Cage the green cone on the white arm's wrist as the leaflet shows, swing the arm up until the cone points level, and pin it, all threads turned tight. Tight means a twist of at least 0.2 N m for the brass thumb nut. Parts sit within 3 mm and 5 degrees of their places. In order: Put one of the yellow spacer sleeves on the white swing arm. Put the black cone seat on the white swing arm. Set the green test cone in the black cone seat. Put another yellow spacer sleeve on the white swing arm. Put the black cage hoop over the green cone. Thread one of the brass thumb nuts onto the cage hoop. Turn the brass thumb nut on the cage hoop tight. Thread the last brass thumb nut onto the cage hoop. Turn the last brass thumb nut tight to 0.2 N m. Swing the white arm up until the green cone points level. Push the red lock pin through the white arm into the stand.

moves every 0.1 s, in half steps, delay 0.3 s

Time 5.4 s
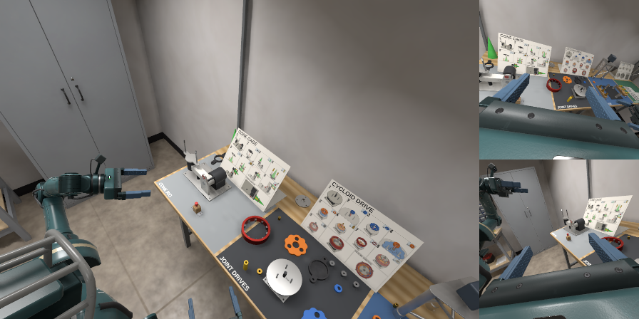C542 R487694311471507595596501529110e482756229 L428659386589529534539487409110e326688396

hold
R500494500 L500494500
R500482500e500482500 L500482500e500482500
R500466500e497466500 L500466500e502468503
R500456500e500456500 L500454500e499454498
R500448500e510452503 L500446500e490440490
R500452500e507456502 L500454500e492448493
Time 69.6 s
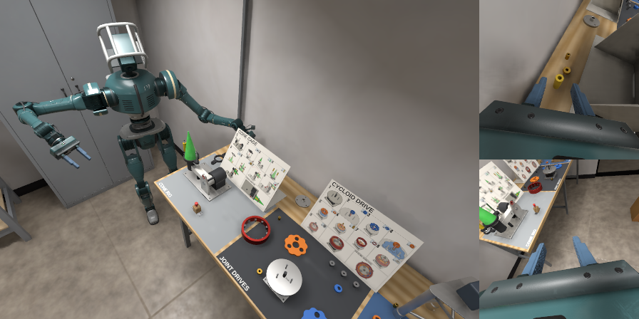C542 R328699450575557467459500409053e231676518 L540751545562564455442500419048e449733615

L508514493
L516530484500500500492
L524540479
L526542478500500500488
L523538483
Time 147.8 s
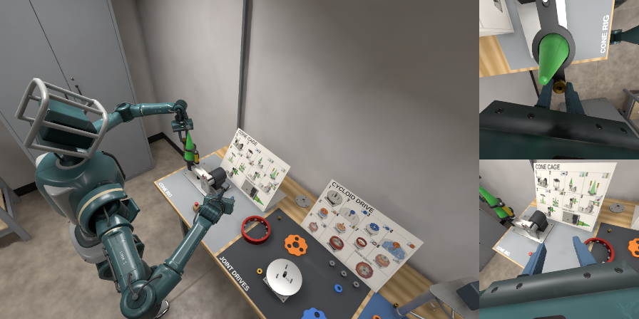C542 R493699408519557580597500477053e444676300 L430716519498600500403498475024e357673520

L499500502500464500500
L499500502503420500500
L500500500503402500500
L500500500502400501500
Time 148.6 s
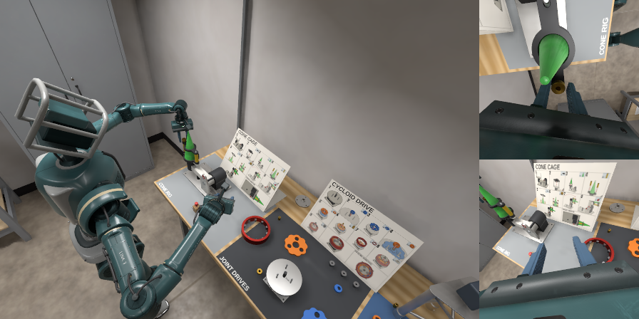C542 R493699408519557580597500477053e444676300 L429716519497600499411497455031e357673520

L500500500503400500500
L500500500503412500486
L500500500500484500500
L500500500497560500500
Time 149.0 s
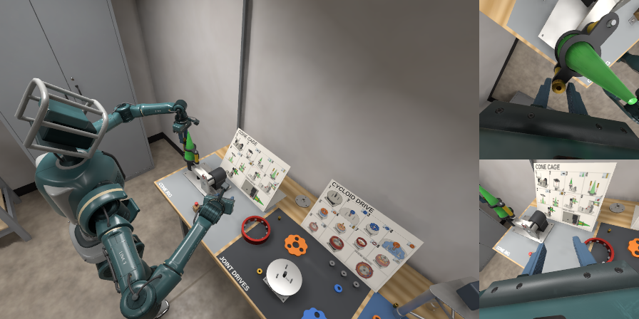C542 R493699408519557580597500477053e444676300 L429716519498600499467498406031e356674520

L501500498497594500500
L501500498497600500500
L500500497497598500490
L500500497497598500500
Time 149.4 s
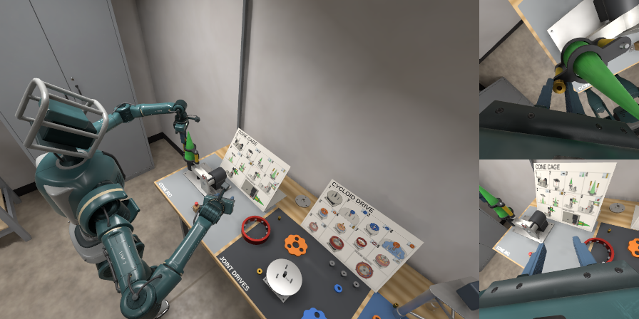C542 R493699408519557580597500477053e444676300 L429716519498600499481499402024e356674520

L500500497494600500500
L498500496494600500500
L498500496496600502500
L498500496497594503500
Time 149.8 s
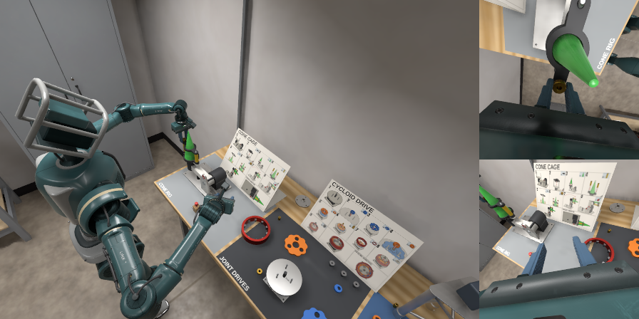C542 R493699408519557580597500477053e444676300 L429716519498600500419499441023e356673520

L498500496499558502500
L498500496499520502500
hold
hold
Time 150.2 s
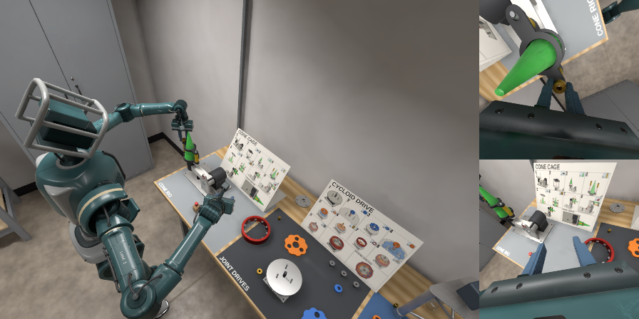C542 R494699408519557580597500477053e444676300 L430716519498600500401498511023e356673520

L500500500500500500500
hold
hold
hold
L497500497499502502510
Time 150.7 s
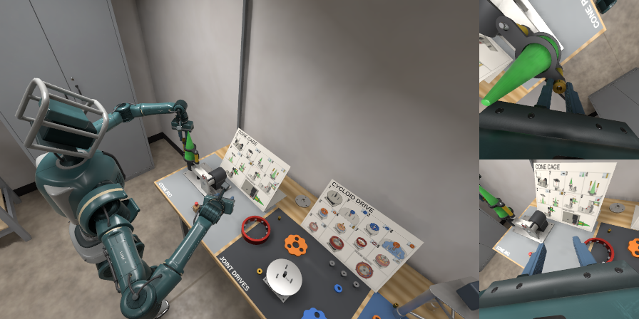C542 R493699408519557580597500477053e444676300 L430716519498600500402498521023e357673520

L497500497499498502508
L497500497499460502500
L498500499500420500500
L500500500503404500500
L502500501503400500500
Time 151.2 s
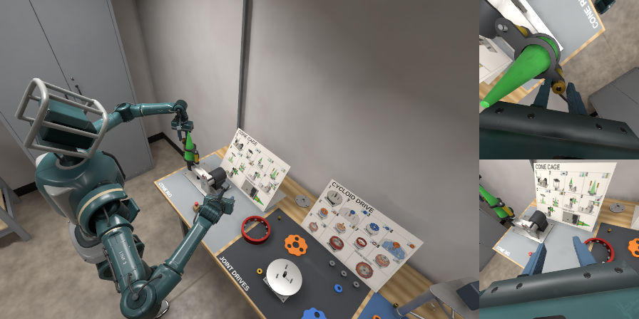C542 R493699408519557580597500477053e444676300 L429716519497600500402498521031e357673520

L500500500503398500500
L500500500503398500500
L500500500501400498500
L500500500501398498500
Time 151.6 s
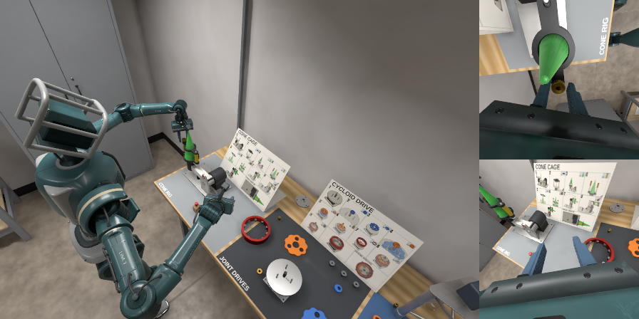C542 R493699408519557580597500477053e444676300 L429716519498600499411498455031e356673520

L500500500503398500500
L500500500502412501485
L501500498500484500500
L500500500500560500500
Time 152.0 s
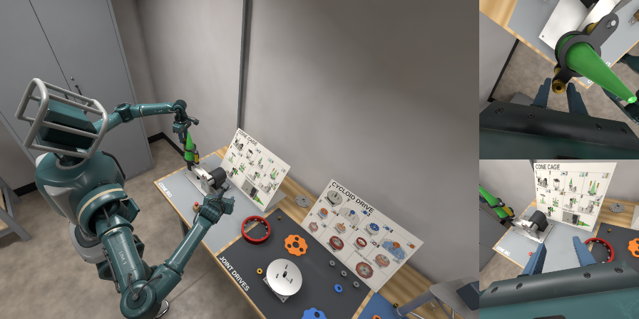C542 R493699408519557580597500477053e444676300 L429716519499600499468499405031e356674521

L501500498497594500500
L501500498497600500500
L500500497497600500500
L500500497497600500490
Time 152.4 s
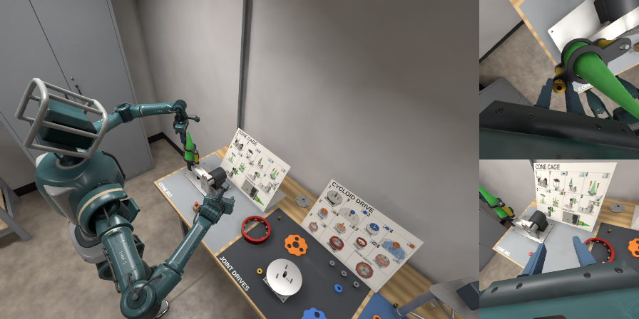C542 R493699408519557580597500477053e444676300 L429716519499600500482500402024e356674520

L500500497497600500500
L498500496496600502500
L498500496496602502500
L498500496496596502510
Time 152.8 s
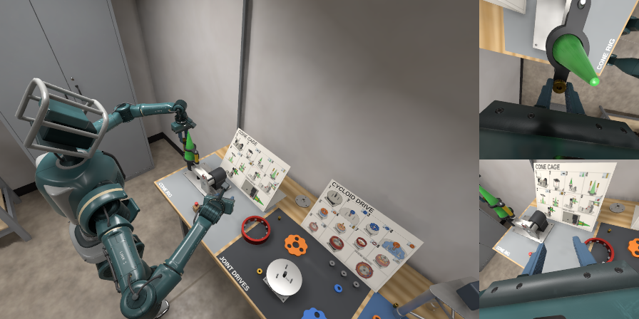C542 R493699408519557580597500477053e444676300 L429716519498600500419499441024e356674520

L498500496497560503507
L498498499499518502500
L500500500500464500500
L500500500503420500500
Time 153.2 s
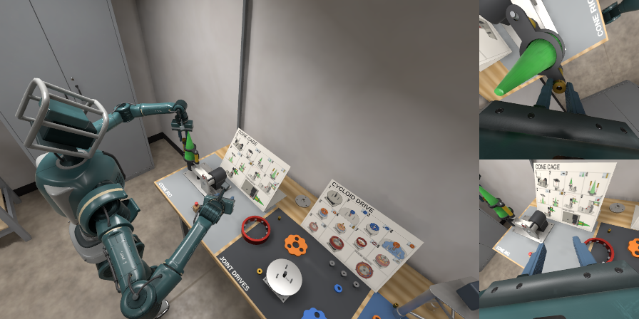C542 R494699408519557580597500477053e444676300 L430716519498600499401498511029e356673520

L500500500503402500500
L500500500501400498500
L500500500501400498500
L500500500502400501500
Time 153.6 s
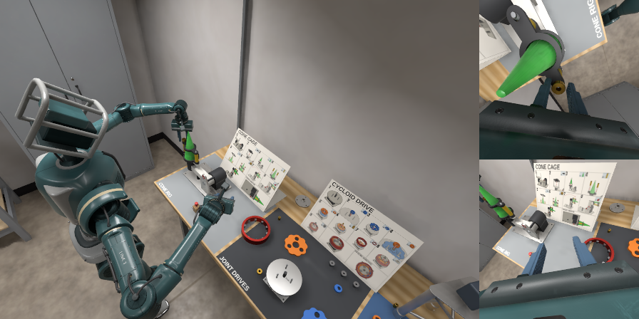C542 R493699408519557580597500477053e444676300 L429716519498600499400498491031e357673520

L500500500502398501500
L500500500503398500500
L500500500503398500500
L500500500501412498486
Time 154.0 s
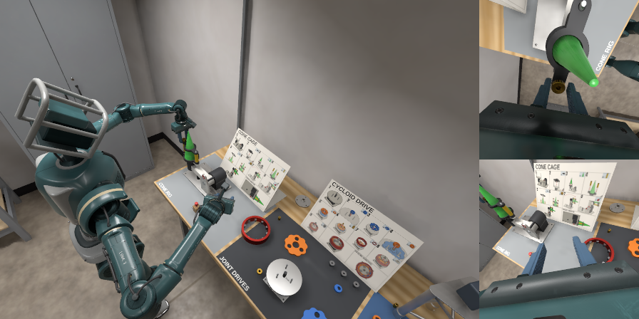C542 R493699408519557580597500477053e444676300 L429716519499600499427498431031e356674520

L500500500500484500500
L500500500500560500500
L498500499497594500500
L498500499497600500500
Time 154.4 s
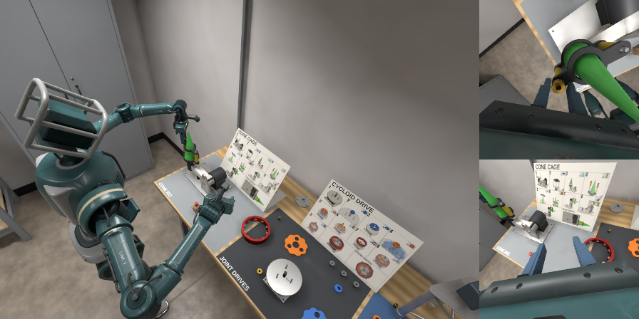C542 R493699408519557580597500477053e444676300 L429716519499600499502499400027e356674520

L500500497497600500500
L500500497497600500490
L500500497497602500500
L498500496496602502500
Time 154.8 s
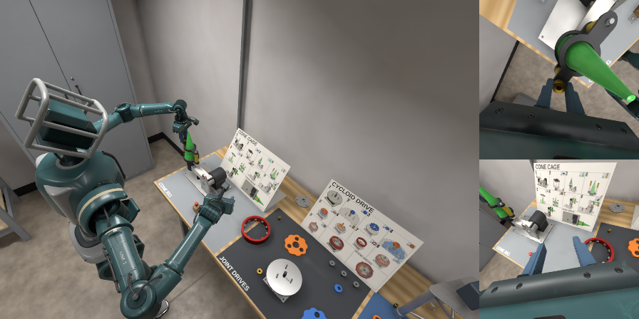C542 R494699408519557580597500477053e444676300 L429716519499600499447499415024e356674520

L498500496497600503500
L497500497497594503500
L497500497497560503500
hold
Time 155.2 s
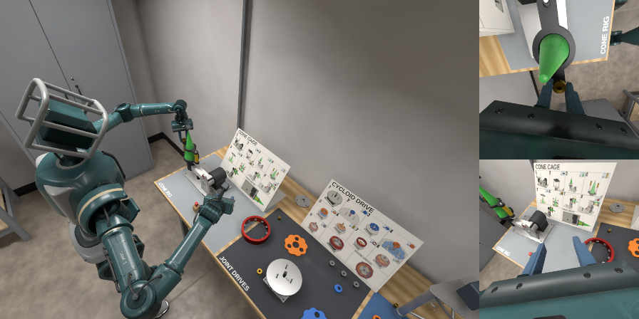C542 R493699408519557580597500477053e444676300 L430716519499600500403498474024e356673520

hold
hold
L500500500500500500500
hold
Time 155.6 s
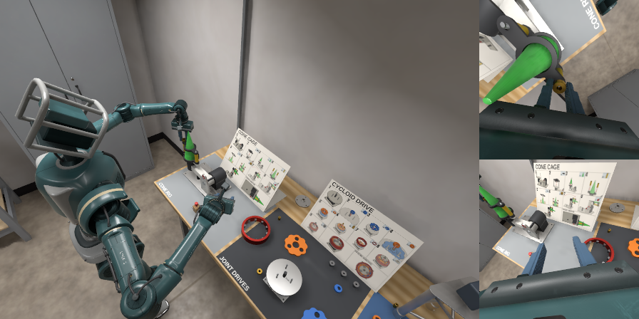C542 R494699408519557580597500477053e444676300 L430716519498600500402498519024e356673520

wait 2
L498500499500504500510
L497500497499500502507
L497500497499462502500
L498500499502422501500
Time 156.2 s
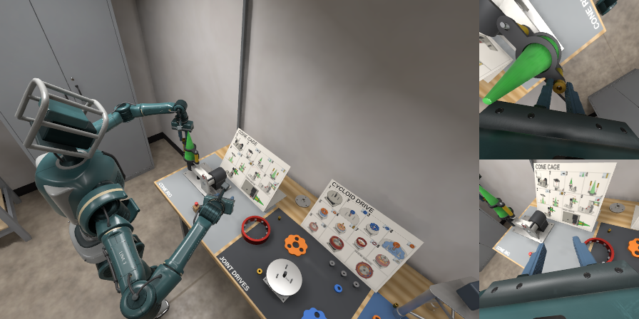C542 R493699408519557580597500477053e444676300 L430716519498600500402498519024e357673520

L500500500503404500500
L501500498503398500500
L500500500503398500500
L500500500502400501500
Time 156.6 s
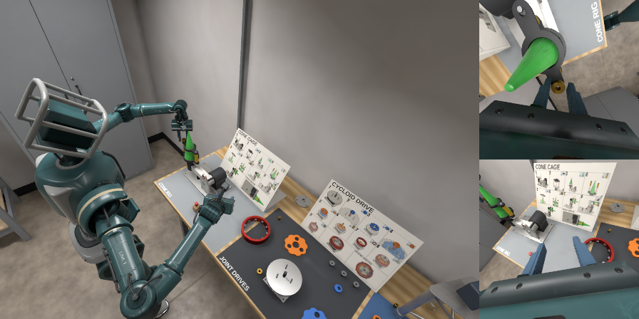C542 R493699408519557580597500477053e444676300 L429716519497600499402497482031e357673520

L500500500500400500500
L500500500503400500500
L500500500503400500500
L500500500503414500485
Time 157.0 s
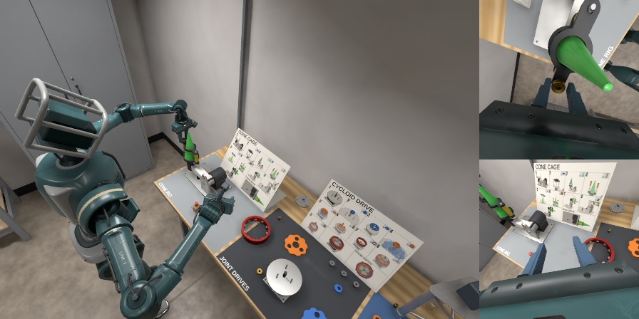C542 R493699408519557580597500477053e444676300 L429716519498600499442497418031e357674520

L500500500500484500500
L500500500498560499500
L501500498497594500500
L501500498497600500500
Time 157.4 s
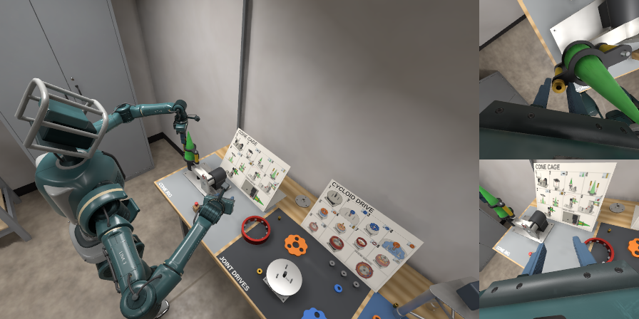C542 R493699408519557580597500477053e444676300 L429716519498600499502499400027e356674520

L500500497497600500500
L500500497497600500490
L500500497497600500500
L498500496497600500500
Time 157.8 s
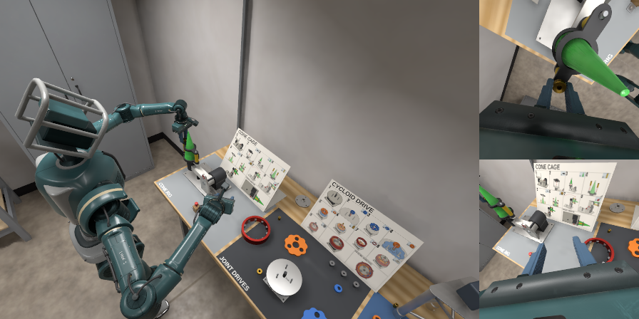C542 R493699408519557580597500477053e444676300 L429716519498600499438498421024e356674520

L498500496496600502500
L498500496496594502510
L498500496499562502507
L497500497499518502500
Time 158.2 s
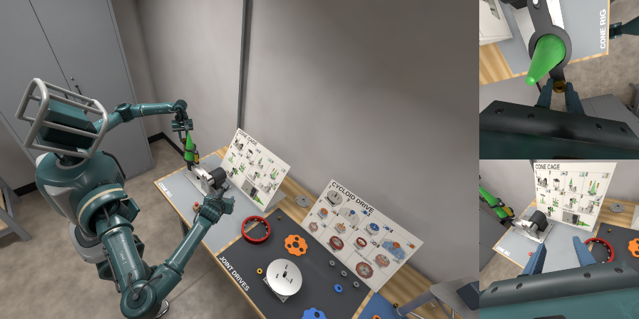C542 R494699408519557580597500477053e444676300 L430716519498600500401498485024e356673520

L500500500500464500500
L500500500500420500500
L500500500502402501500
L500500500502400501500
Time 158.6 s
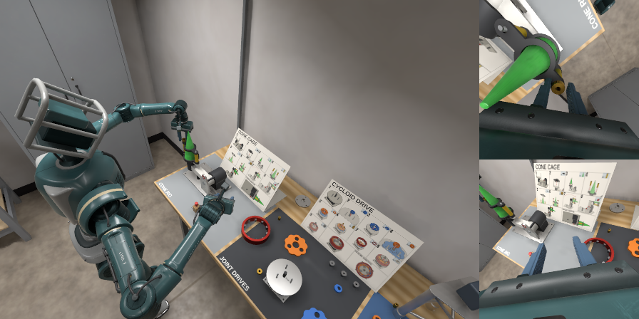C542 R493699407519557580597500477053e444676300 L429716519497600499401497517031e357673520

L500500500503400500500
L500500500503398500500
L500500500503400500500
L500500500503400500500
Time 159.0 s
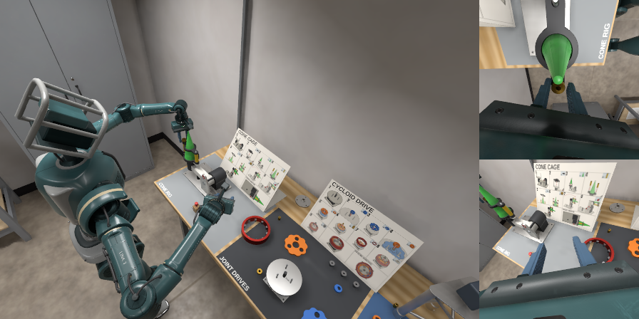C542 R493699408519557580597500477053e444676300 L429716519497600499415497447031e357674520

L500500500503400500500
L500500500500412500486
L500500500500482500500
L500500500500558500500
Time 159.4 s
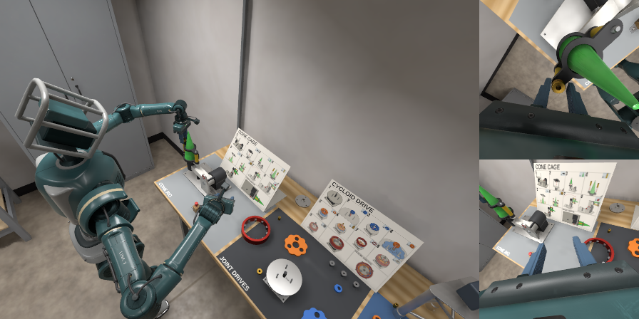C542 R493699408519557580597500477053e444676300 L429716519498600499476499403031e356674520

L501500498498594499500
L501500498497600500500
L500500497497602500500
L500500497497602500490
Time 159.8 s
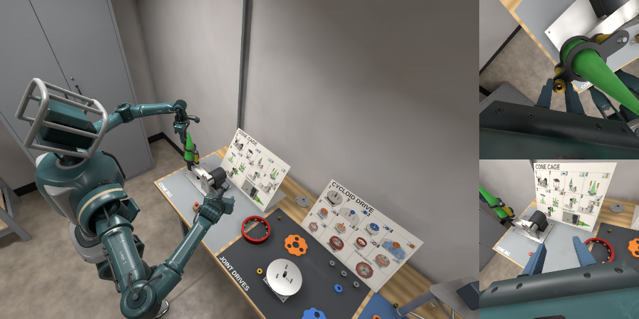C542 R493699408519557580597500477053e444676300 L429716519498600499473499404024e356674520

L500500497497600500500
L498500496496602502500
L498500496496600502500
L498500496496592502500
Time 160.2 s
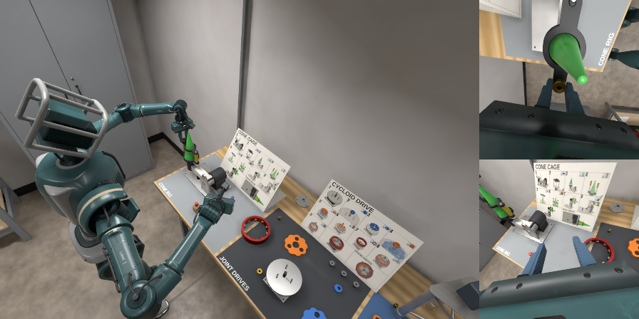C542 R493699408519557580597500477053e444676300 L429716519498600500414498449023e356674520

L498500496497558503500
L497500495499522502500
hold
hold
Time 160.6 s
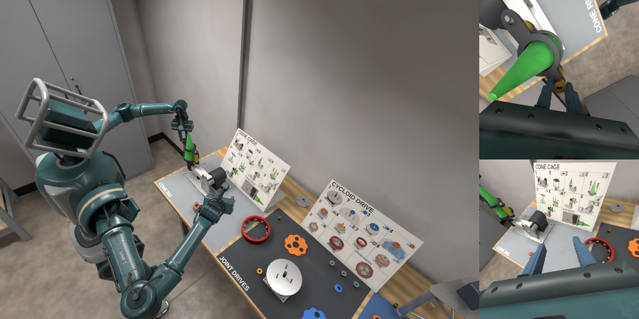C542 R494699408519557580597500477053e444676300 L430716519498600500401498516023e356673520

L498498499500500500500
hold
hold
hold
L500500500
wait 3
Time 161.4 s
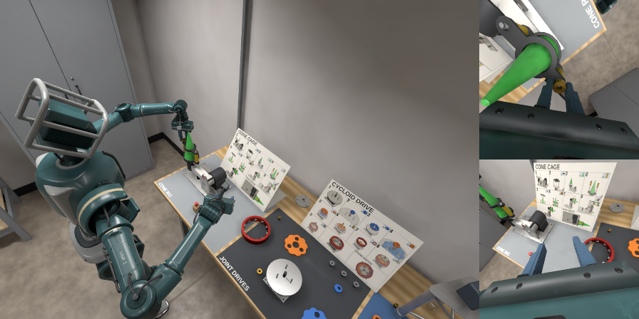C542 R493699408519557580597500477053e444676300 L430716519498600500402498520023e356673520

L498500499500500500510
L498500499499504502508
L497500497499498502500
L498500496500462500500
L498500499500422500500
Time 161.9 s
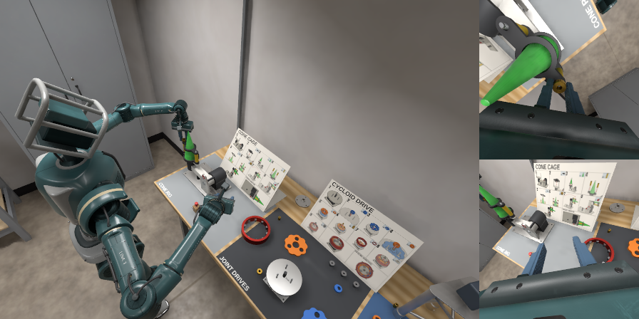C542 R493699408519557580597500477053e444676300 L430716519498600500402498520028e356673520

L500500500502402501500
L500500500502398501500
L501500498503398500500
L500500500503400500500
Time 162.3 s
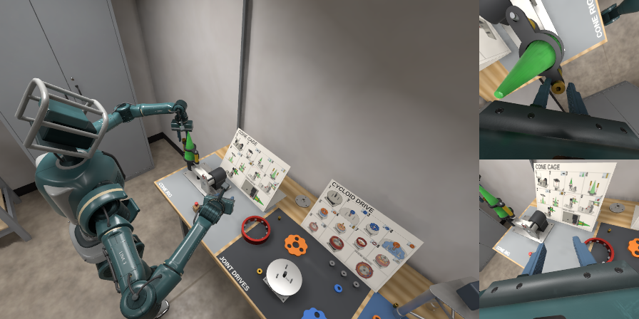C542 R493699408519557580597500477053e444676300 L429716519498600499400498492031e356674520

L502500501503398500500
L502500501503398500500
L500500500503400500500
L500500500501414498485
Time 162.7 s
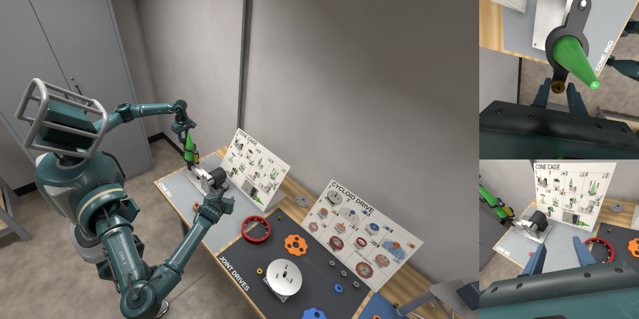C542 R493699408519557580597500477053e444676300 L429716519498600499434498425031e356674520

L500500500500484500500
L500500500500558500500
L498500499498594499500
L498500499497600500500
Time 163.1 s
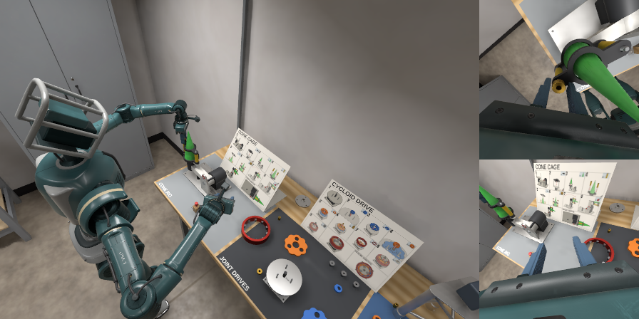C542 R493699408519557580597500477053e444676300 L429716519499600499501499400029e356675520

L498500499497600500500
L500498497497600500490
L500498497497600503500
L500498497497600503500
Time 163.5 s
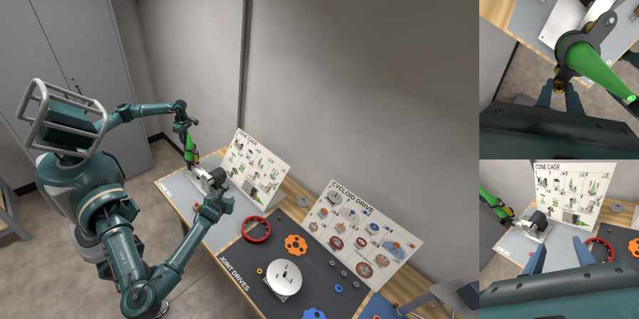C542 R493699408519557580597500477053e444676300 L429716519499600499446499416024e356674520

L497498497496600502500
L497498497496594502510
L497498497499560502507
L497498497499518502500
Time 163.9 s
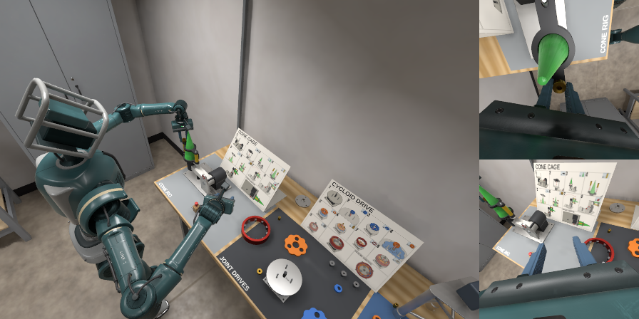C542 R493699408519557580597500477053e444676300 L430716519498600500403498476024e357674520

L500500500500464500500
L503502500500420500500
L500502500502402501500
L498500499503400500500
